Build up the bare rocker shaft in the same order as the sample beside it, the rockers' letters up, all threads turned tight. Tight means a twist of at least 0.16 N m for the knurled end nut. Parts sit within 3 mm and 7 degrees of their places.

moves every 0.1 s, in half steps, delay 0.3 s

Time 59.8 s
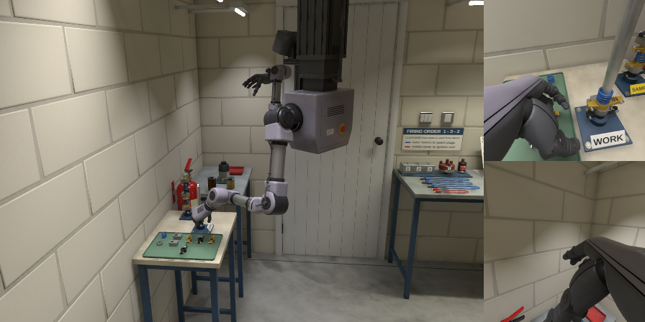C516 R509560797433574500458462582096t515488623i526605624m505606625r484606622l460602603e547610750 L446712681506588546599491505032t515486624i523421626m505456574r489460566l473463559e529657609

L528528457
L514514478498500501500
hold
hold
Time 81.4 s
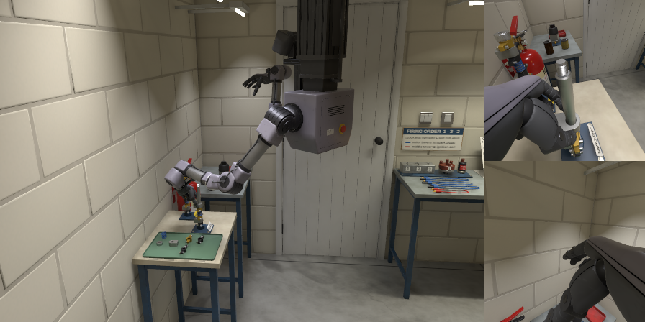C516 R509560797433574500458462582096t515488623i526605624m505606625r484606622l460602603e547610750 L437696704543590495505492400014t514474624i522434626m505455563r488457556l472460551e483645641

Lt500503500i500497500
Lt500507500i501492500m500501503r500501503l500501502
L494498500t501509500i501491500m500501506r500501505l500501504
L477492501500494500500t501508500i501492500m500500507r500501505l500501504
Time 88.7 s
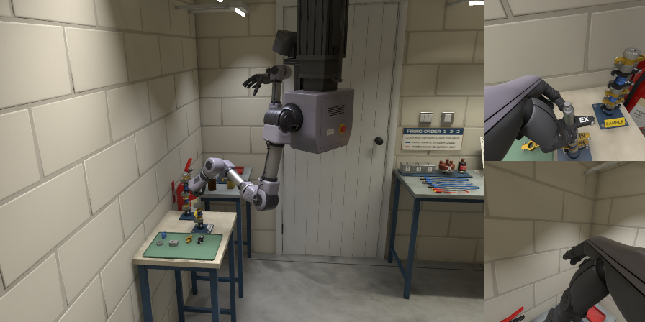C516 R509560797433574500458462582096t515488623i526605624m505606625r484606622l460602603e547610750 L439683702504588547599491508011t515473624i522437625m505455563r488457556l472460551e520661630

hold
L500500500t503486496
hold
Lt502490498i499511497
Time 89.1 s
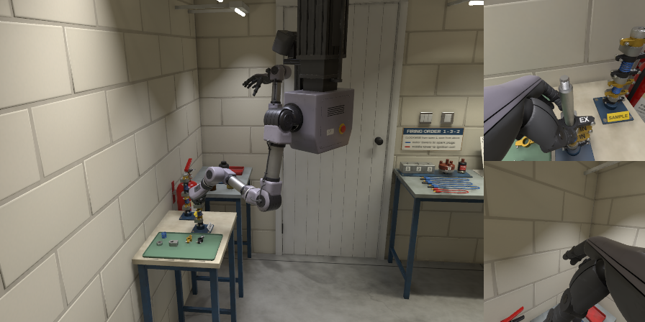C516 R509560797433574500458462582096t515488623i526605624m505606625r484606622l460602603e547610750 L439691702504588547599491508011t515472624i522437626m505455563r488457556l472460551e524662630

L500502500t501496499i500504499
L500504500t500501500i500499500
hold
Lt500501500i500499500
hold
Lt500503500i500497500
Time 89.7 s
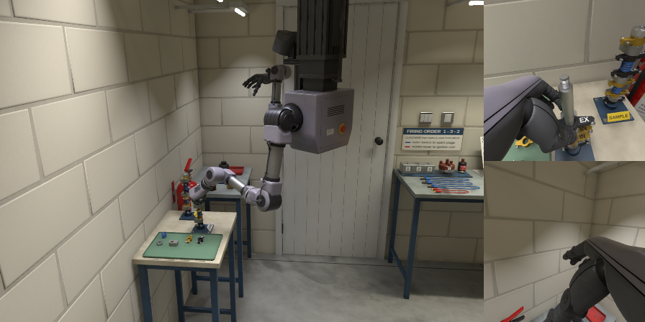C516 R509560797433574500458462582096t515488623i526605624m505606625r484606622l460602603e547610750 L439692702504588547599491508013t515473624i522435626m505455563r488457556l472460551e524662630

L499500498t501506500i501492500m500501503r500501503l500501502
L498498494t500509500i501490500m500501506r500502506l500501504
L497490478500502500500t500509500i501491500m500500507r500503507l500501504
L491484459500504500500t500505500m500500506r500501506l500501505
L470494442500504500500m500500505r500500504l500501504
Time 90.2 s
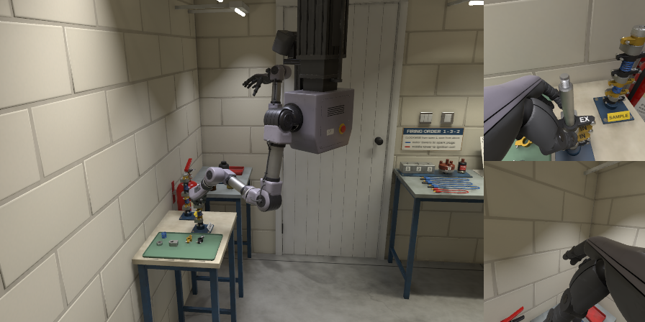C516 R509560797433574500458462582096t515488623i526605624m505606625r484606622l460602603e547610750 L439692702504588547599491508020t515478624i523429626m505456564r488458557l472461552e524662630

L450510439502506499500m500501504r500500503l500501504
L432532447
L423550460
L420560474m500500501
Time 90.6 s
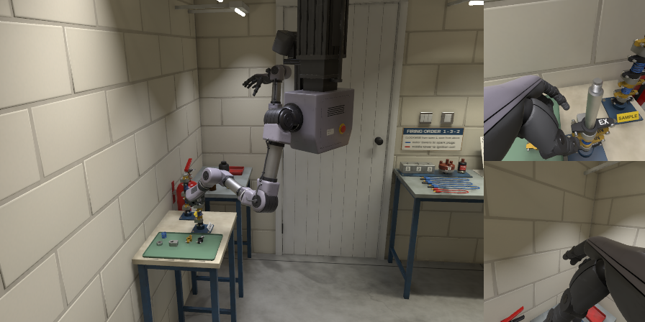C516 R509560797433574500458462582096t515488623i526605624m505606625r484606622l460602603e547610750 L435691693505588547599491506030t515485624i523423626m505456572r489460564l473462558e519659619

L421560478503498501500
L418562477
L422560475503500501500
L423560477
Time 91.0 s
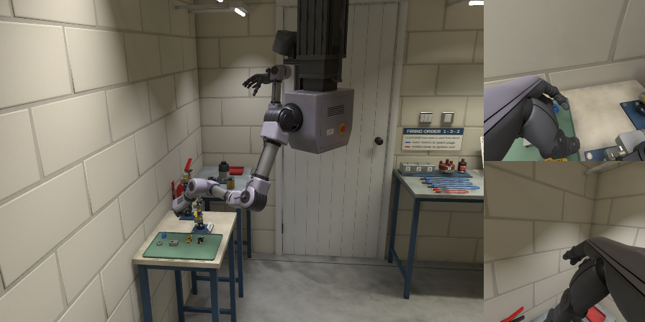C516 R509560797433574500458462582096t515488623i526605624m505606625r484606622l460602603e547610750 L416703685507587548599490504030t515485624i523422626m505457574r489460566l473462559e504653613

L425558478
L442546484
L461532490500498500500
L482518496
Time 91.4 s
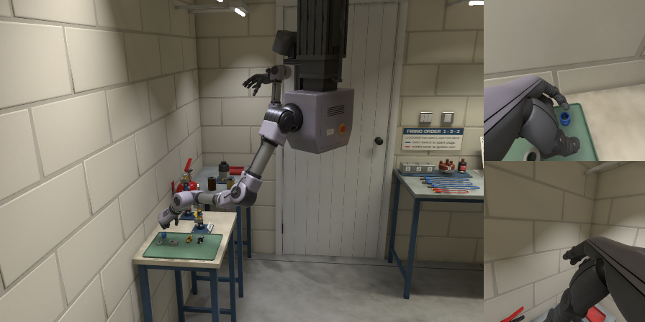C516 R509560797433574500458462582096t515488623i526605624m505606625r484606622l460602603e547610750 L402714680507587549599490504030t515485624i523422626m505457574r489460566l473462559e497651620

hold
hold
hold
hold
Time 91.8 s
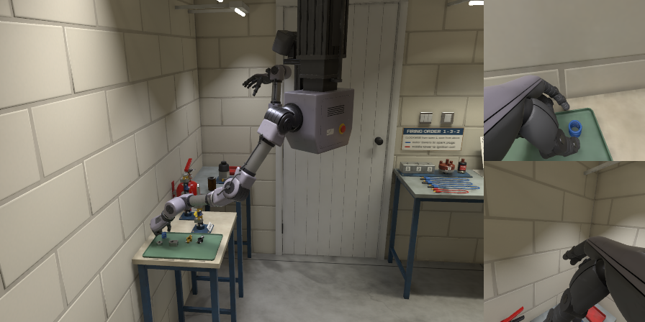C516 R509560797433574500458462582096t515488623i526605624m505606625r484606622l460602603e547610750 L394719678506586550599490504030t515485624i523422626m505457574r489460566l473462559e489649629

hold
L501522508t500496500i500504500
L503540516t500493500i499508500
L505534515t500490500i499511500
L502518506t500489500i499511500
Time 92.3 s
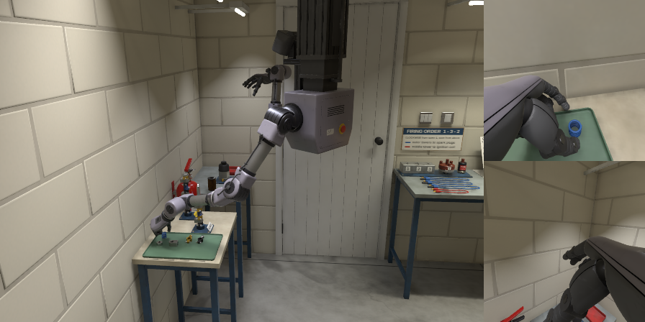C516 R509560797433574500458462582096t515488623i526605624m505606625r484606622l460602603e547610750 L395720678506587549599490505030t515485624i523423626m505457574r489460566l473462559e489649630

Lt500490500i500506500
Lt500497500i500505500
Li500504499
Lt501495498i499510497m500500499r500500499l500500499
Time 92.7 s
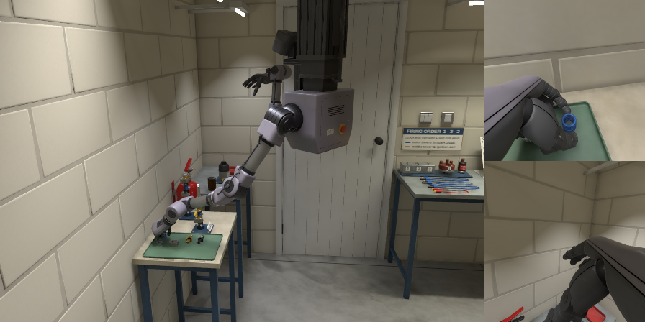C516 R509560797433574500458462582096t515488623i526605624m505606625r484606622l460602603e547610750 L395726680506587550599490504015t515475624i522433626m505457574r489460566l473462559e488649635

Lt502487496i499515495m500500497r500500497l500500497
L500496500t502482495i499516494
L502476499m500500497r500500497
L503450501i499517494m500500497r500500497l500500498
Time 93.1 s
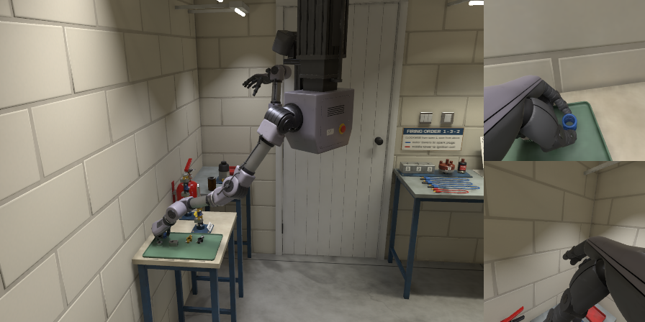C516 R509560797433574500458462582096t515488623i526605624m505606625r484606622l460602603e547610750 L395726680506587550599490505011t515473625i522437626m505457574r489460566l473462559e488649635

L510424505m500500497l500500498
L521404512t504483495m500500497r500500497l500500498
L530396515t504484495i499516494m500500497r500499497l500499498
L534394518
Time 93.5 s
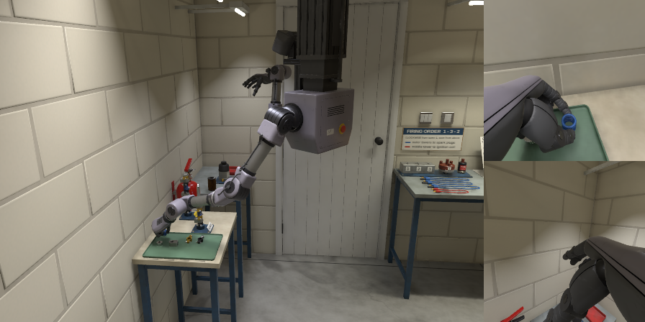C516 R509560797433574500458462582096t515488623i526605624m505606625r484606622l460602603e547610750 L395721680506587549599491505009t513472624i522438625m505457570r489460562l473462556e490650631

L534398518t504486496i499515495m500500497r500499498l500499498
L534394518i499514495m500500497r500499498l500499498
L534398518
L536398520m500499498r500499499l500499499
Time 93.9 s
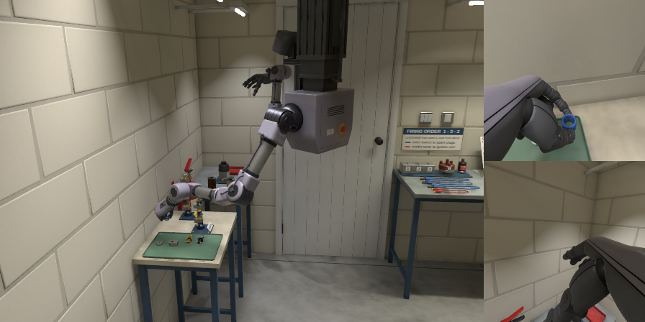C516 R509560797433574500458462582096t515488623i526605624m505606625r484606622l460602603e547610750 L401700683506587549599491505009t514472624i522438626m505457567r488459558l473461553e494649618

L543400522r500499499l500499499
L551408527
L566428535
L580446543
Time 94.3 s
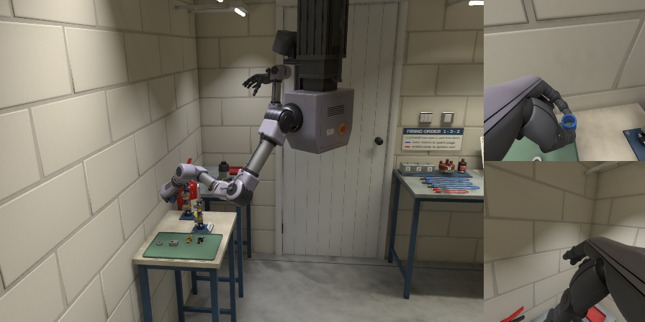C516 R509560797433574500458462582096t515488623i526605624m505606625r484606622l460602603e547610750 L408678687505587549599491505009t514472624i522438626m505456564r488458556l472460551e492645609

L590470548
L590488550
L575500540
L554502530
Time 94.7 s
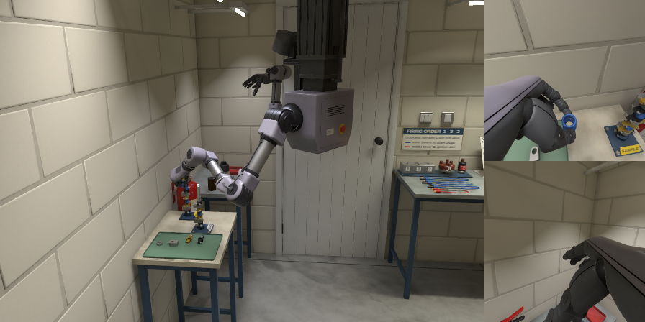C516 R509560797433574500458462582096t515488623i526605624m505606625r484606622l460602603e547610750 L422662693505587549599491505010t514472624i522438626m505456563r488457556l472460551e494647611

L526502515
hold
hold
hold
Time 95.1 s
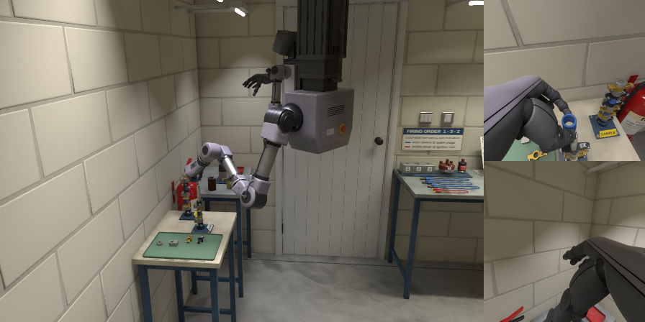C516 R509560797433574500458462582096t515488623i526605624m505606625r484606622l460602603e547610750 L438660702506587550599491505010t514472624i522438626m505456563r488457556l472460551e509658627

hold
hold
L498510501
L499520503
L501528502
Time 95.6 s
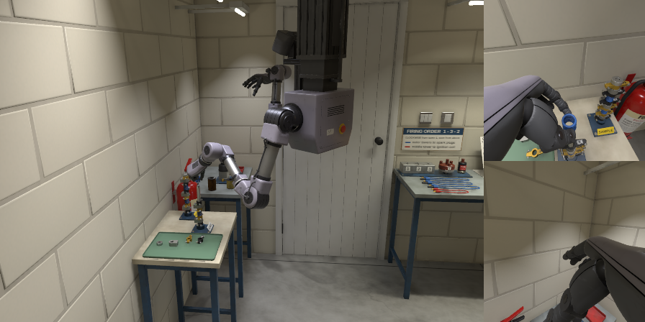C516 R509560797433574500458462582096t515488623i526605624m505606625r484606622l460602603e547610750 L439660702506587550599490505010t514472624i522438626m505456563r488457556l472460551e510659629

L500532500
L500544500
L500558500
L500572500
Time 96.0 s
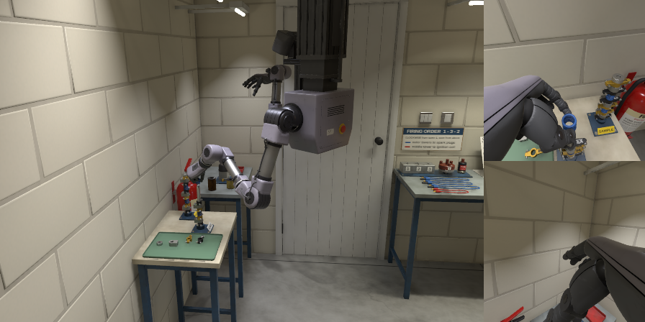C516 R509560797433574500458462582096t515488623i526605624m505606625r484606622l460602603e547610750 L439664703506587550599490505010t514472624i522438626m505456563r488457556l472460551e512659628

L500578500
L500562500
L500540500
L500520500
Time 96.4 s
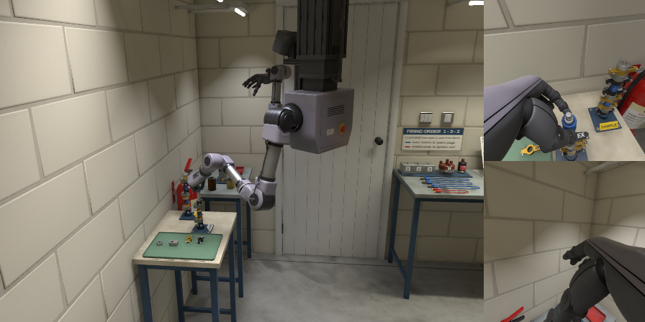C516 R509560797433574500458462582096t515488623i526605624m505606625r484606622l460602603e547610750 L439676703506587549599490504010t514472624i522438626m505456563r488457556l472460551e517660627

hold
hold
hold
L500502500t502492499i499507498
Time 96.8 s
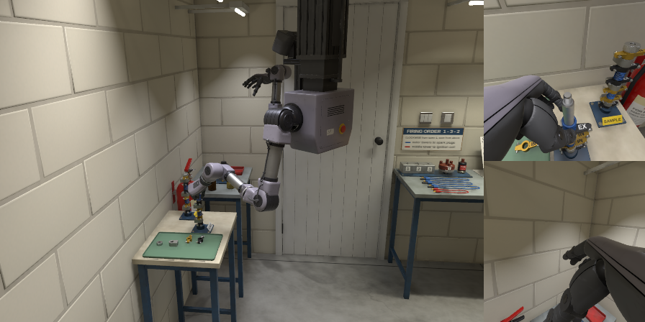C516 R509560797433574500458462582096t515488623i526605624m505606625r484606622l460602603e547610750 L439685703506587550599490505010t514472624i522438626m505456563r488457556l472460551e521661627

Lt499500500i500501500
L500502500t500501500i500499500
hold
Lt501500500i500499500
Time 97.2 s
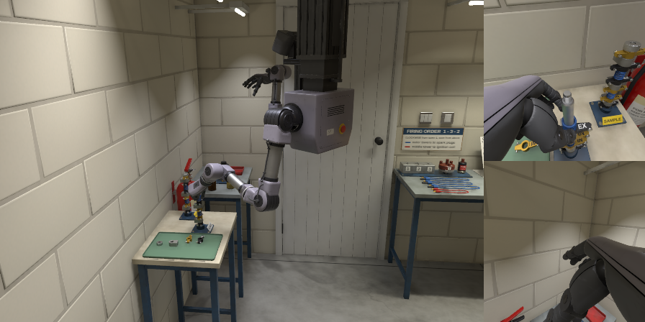C516 R509560797433574500458462582096t515488623i526605624m505606625r484606622l460602603e547610750 L439686703506587550599490505011t514473624i522438626m505456563r488457556l472460551e521661627

Lt500501500i500499500
L499500498t500505500i500495500m500500501r500500501
L498500494t501508500i501491500m500501505r500502505l500501504
L496496476t501510500i501489500m500502507r500501505l501503505
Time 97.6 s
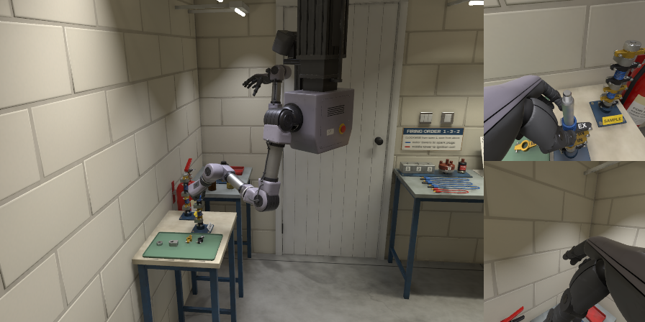C516 R509560797433574500458462582096t515488623i526605624m505606625r484606622l460602603e547610750 L439686703506587550599490505013t514474624i522436626m505456563r488457556l472460551e521661627

L496496455t501509500i501490500m500501507r500501505l501502506
L498520437498502501500t500505500m500500506r500501506l500501504
L504552429496504501500m500499504l500500503
L507574432496504501500m500499503l500500502
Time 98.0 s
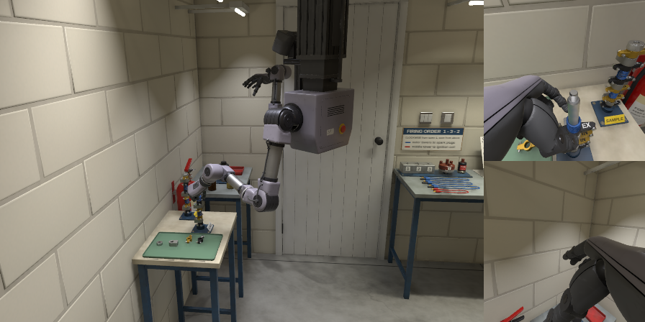C516 R509560797433574500458462582096t515488623i526605624m505606625r484606622l460602603e547610750 L438686700506587550599490505026t515483624i523426626m505457568r488459560l473462555e520660624

L508582436496504499500
L508584441496504499500m500500501r500500501l500500501
L509586440496504501500
L509584440496504501500
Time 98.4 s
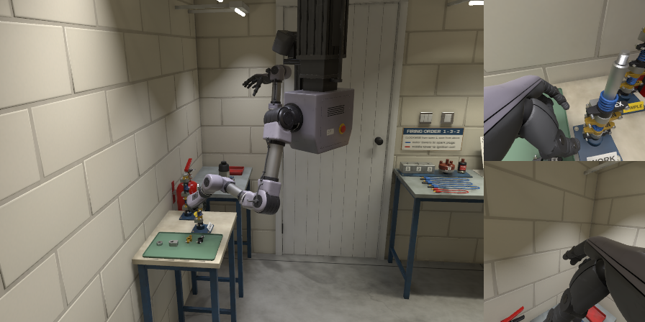C516 R509560797433574500458462582096t515488623i526605624m505606625r484606622l460602603e547610750 L439697685507588547600491502032t515486624i523422626m505456574r489460565l473462559e520655607

L509578444496504501500
L506562456
L504544469498502501500
L501522485
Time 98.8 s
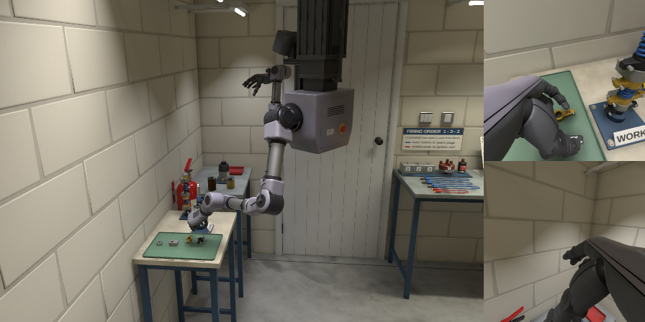C516 R509560797433574500458462582096t515488623i526605624m505606625r484606622l460602603e547610750 L441715672508589544600491499032t515486624i523422626m505456574r489460566l473462559e523652600

L500506494
L500500500
hold
hold
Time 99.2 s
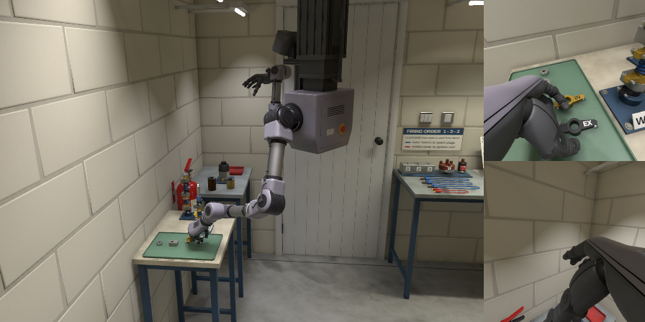C516 R509560797433574500458462582096t515488623i526605624m505606625r484606622l460602603e547610750 L442723667508590543600492498032t515486624i523422626m505456574r489460566l473462559e524652598

hold
L503516508t500496500i499504500
L504530513t500493500i499508500
L504526511t500490500i499510500
L501514504t500489500i499511500
Lt500490500i499507500
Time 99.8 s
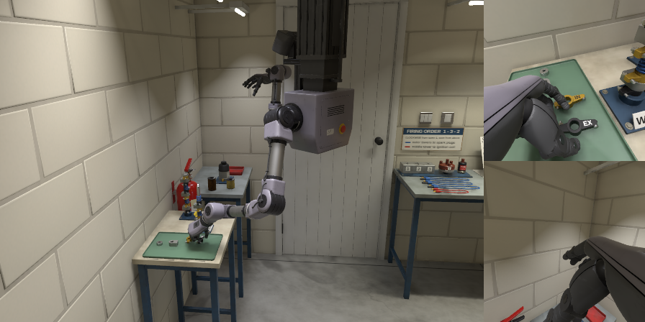C516 R509560797433574500458462582096t515488623i526605624m505606625r484606622l460602603e547610750 L442724667508590543600492498031t515486624i523422626m505456574r489460566l473462559e525653599

Lt500497500i499505500
Li500503499
Lt501495498i499510497m500500499r500500499l500500499
Lt502487496i499515495m500500497r500500497l500500497
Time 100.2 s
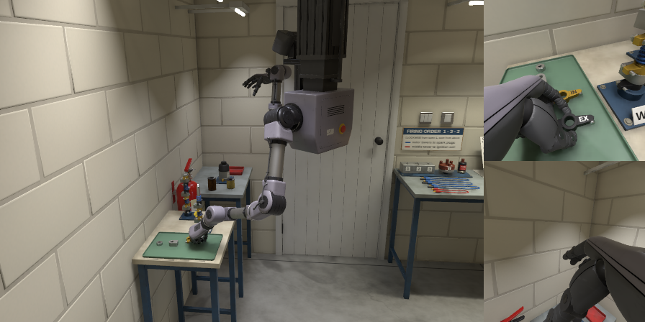C516 R509560797433574500458462582096t515488623i526605624m505606625r484606622l460602603e547610750 L442728669508590543600492498013t515474625i522434626m505456574r489460566l473462559e526654603

L500496500t502482495i499517494
L501478502m500500497r500500497
L501454502m500500497r500500497l500500498
L506424506i499517494m500500497l500500498
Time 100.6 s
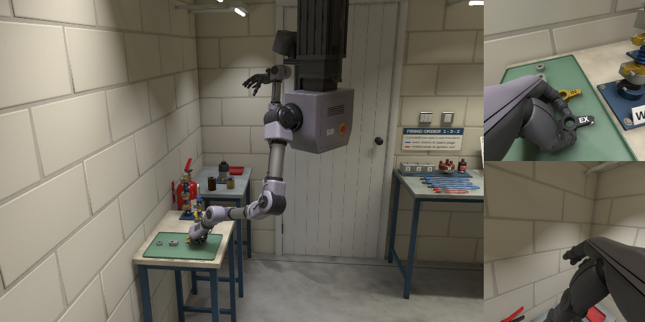C516 R509560797433574500458462582096t515488623i526605624m505606625r484606622l460602603e547610750 L442728669508590543600492498012t515474624i522437625m505456573r489460565l473462558e526654603

L512406511m500500497r500500497l500500498
L518398517500498500500t504483495m500500497r500499497l500499498
L522396520
L524396522500496500500i499516494m500500497r500499497l500499498
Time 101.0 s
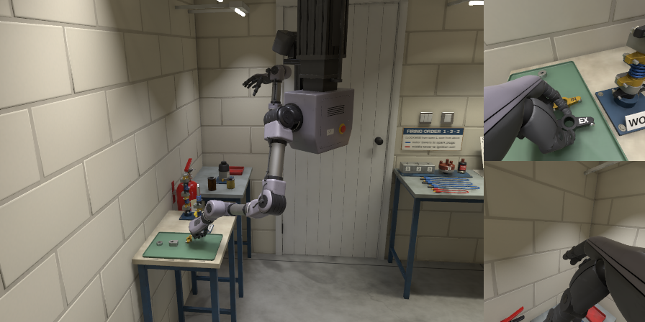C516 R509560797433574500458462582096t515488623i526605624m505606625r484606622l460602603e547610750 L443719669508590543600492498011t513473624i522437625m505456569r489460561l473462555e525652598

L522398520t504484496m500500497r500499498l500499498
L522398522499498498500
L520400521499498498500
L516402528500496500500t504485496m500499499r500499499l500499499
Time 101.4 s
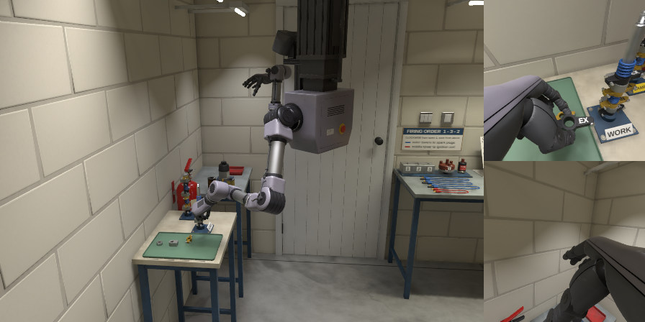C516 R509560797433574500458462582096t515488623i526605624m505606625r484606622l460602603e547610750 L448694673507590543600492501010t513473624i522437625m505456565r488459557l473461553e522646589

L507404540
L488420559502498499500i499515495
L470440573
L454466585500498500500
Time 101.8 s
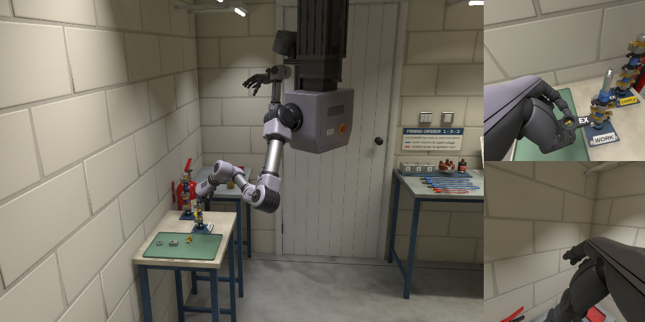C516 R509560797433574500458462582096t515488623i526605624m505606625r484606622l460602603e547610750 L451676677506590543600492503011t514473624i522437625m505456564r488458556l472460551e518645589

L448486585
L457498567
L467502547500500500500
L484502522i499514495
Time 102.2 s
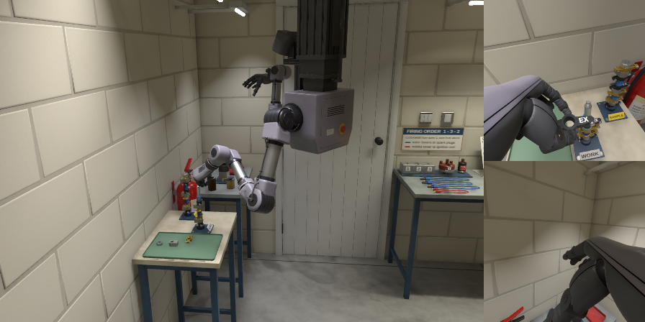C516 R509560797433574500458462582096t515488623i526605624m505606625r484606622l460602603e547610750 L446662692505590544600492505011t514473624i522437626m505455563r488457556l472460551e514657616

Lt503486496
L500500500
hold
L500502500t504484496i499515495
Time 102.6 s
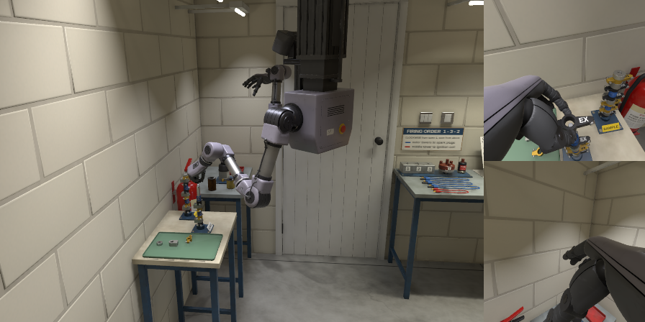C516 R509560797433574500458462582096t515488623i526605624m505606625r484606622l460602603e547610750 L439662702506590543600491505011t514473624i522437626m505455563r488457556l472460551e512660634

L497510499504500501500i499516494
L497522499508500499500
L497530499
L500534500t503484495
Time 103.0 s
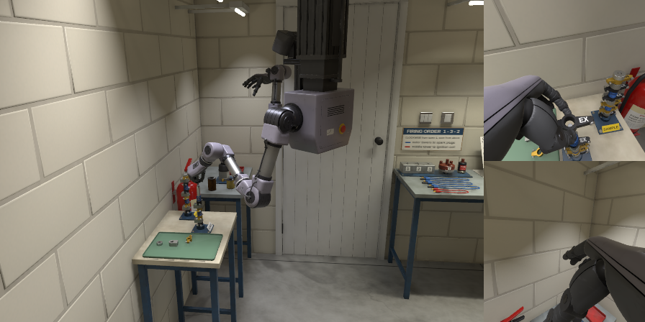C516 R509560797433574500458462582096t515488623i526605624m505606625r484606622l460602603e547610750 L439663703505590544600492505011t515473624i522437626m505455563r488457556l472460551e512660634

L500548500
L499560498
L500556500
L502540499t503483495
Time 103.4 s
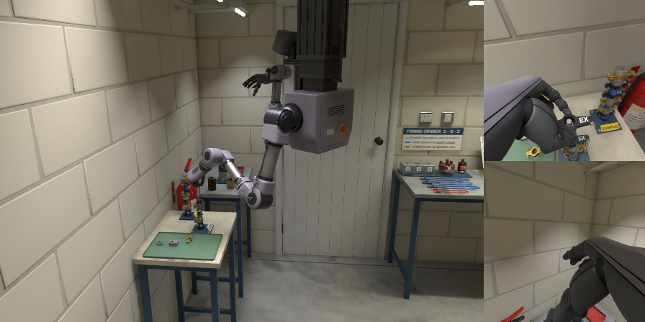C516 R509560797433574500458462582096t515488623i526605624m505606625r484606622l460602603e547610750 L439669703506588547600491504011t515473624i522437625m505455563r488457556l472460551e514660630

L500520500
hold
L500502500
hold
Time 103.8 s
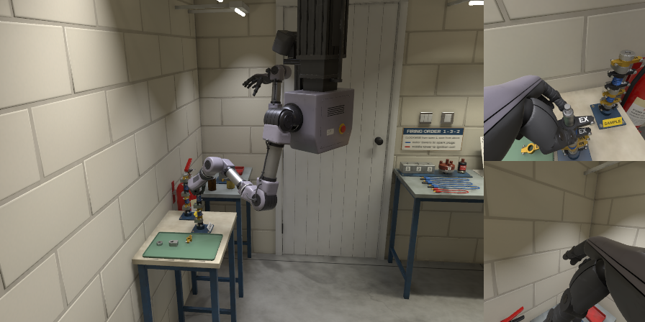C516 R509560797433574500458462582096t515488623i526605624m505606625r484606622l460602603e547610750 L439680703506588547600491504011t515473624i522437625m505455563r488457556l472460551e519661629

Lt502487497i499512496
L500502500t501496499i500504499
Lt500501500i500499500
L500502500
Lt500501500
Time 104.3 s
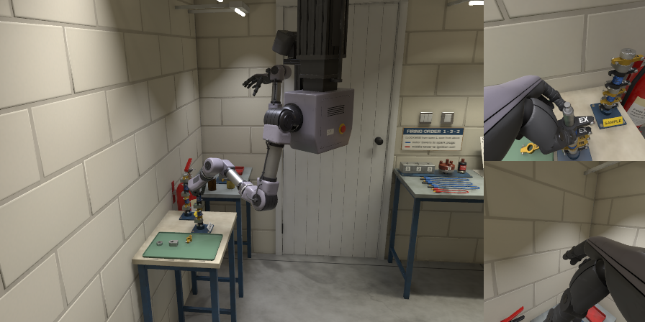C516 R509560797433574500458462582096t515488623i526605624m505606625r484606622l460602603e547610750 L439680703506588547600491504012t514473624i522437625m505455563r488457556l472460551e519661629

Li500499500
Lt500503500i500497500
L499500498t501507500i501491500m500501503r500501503l500501502
L498498494t501510500i501489500m500501507r500501505l500501504
